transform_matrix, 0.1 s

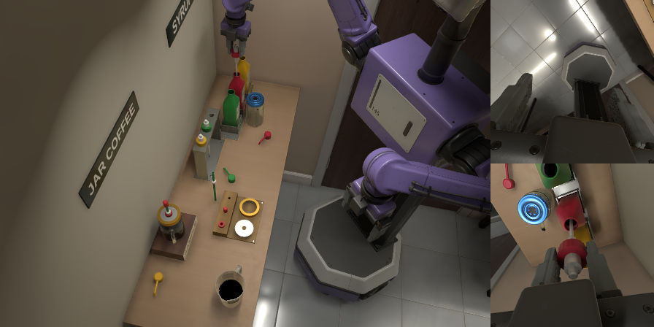R 353 -558 313, -1 0 -100, 66 -75 -1, 35. L 410 224 410, 0 0 -100, 0 -100 0, 94. Base. Camera 872 484 1280, -27 -50 -82, -89 46 1
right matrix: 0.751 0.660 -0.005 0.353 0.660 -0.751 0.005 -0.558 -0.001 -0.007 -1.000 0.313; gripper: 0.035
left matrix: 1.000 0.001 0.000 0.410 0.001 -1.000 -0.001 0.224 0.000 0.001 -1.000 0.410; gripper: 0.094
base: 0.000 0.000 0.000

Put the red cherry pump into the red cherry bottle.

right matrix: 0.425 0.905 0.002 0.353 0.905 -0.425 0.000 -0.557 0.001 0.002 -1.000 0.253; gripper: 0.025
left matrix: 1.000 0.001 0.001 0.409 0.001 -1.000 0.000 0.223 0.001 0.000 -1.000 0.410
